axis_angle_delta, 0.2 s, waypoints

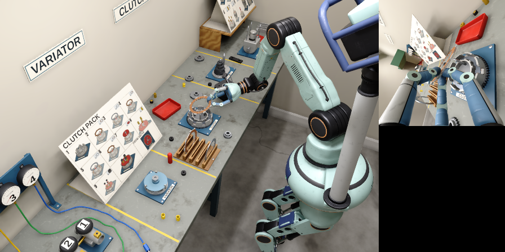R 473 -165 121, 77 60 -22, -18 -12 -98, 0, tips 0 -11 147, 5 4 145, -6 4 146. Base. Camera 191 969 1111, 23 -67 -71, -95 -33 0

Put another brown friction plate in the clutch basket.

position: 0.0 0.0 0.0; rotation: -0.14 0.80 0.58 0.1; gripper: 0.0; thumb: 0.0 1.1 -0.5; index: -1.2 -0.8 -0.8; middle: 1.2 -0.8 -0.8
